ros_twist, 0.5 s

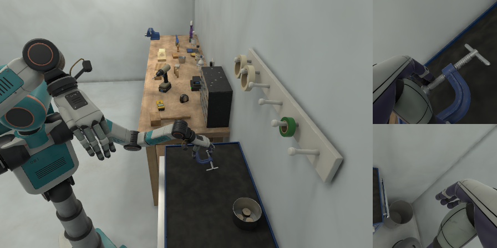R 448 55 594, 0 0 -100, 100 0 0, 93, tips 15 -10 122, 21 103 119, 4 105 123, -13 105 119, -28 101 98. L 389 602 98, 2 11 -99, -67 -74 -10, 71, tips 16 3 123, 20 -82 123, 4 -84 123, -12 -77 120, -28 -80 107. Camera 920 -143 988, -53 60 -60, 76 66 -1

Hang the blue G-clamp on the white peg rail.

right_twist: {linear: {x: 0.000, y: 0.000, z: 0.000}, angular: {x: 0.00, y: 0.00, z: 0.00}}
right_gripper: {position: 0.093}
right_thumb: {thumb_x: 0.000, thumb_y: 0.000, thumb_z: 0.000}
right_index: {index_x: 0.000, index_y: 0.000, index_z: 0.000}
right_middle: {middle_x: 0.000, middle_y: 0.000, middle_z: 0.000}
right_ring: {ring_x: 0.000, ring_y: 0.000, ring_z: 0.000}
right_little: {little_x: 0.000, little_y: 0.000, little_z: 0.000}
left_twist: {linear: {x: 0.044, y: -0.024, z: 0.140}, angular: {x: 0.57, y: -0.06, z: -0.38}}
left_gripper: {position: 0.056}
left_thumb: {thumb_x: -0.003, thumb_y: 0.000, thumb_z: 0.000}
left_index: {index_x: 0.000, index_y: 0.000, index_z: 0.000}
left_middle: {middle_x: 0.000, middle_y: 0.000, middle_z: 0.000}
left_ring: {ring_x: 0.000, ring_y: 0.000, ring_z: 0.000}
left_little: {little_x: 0.000, little_y: 0.000, little_z: 0.000}
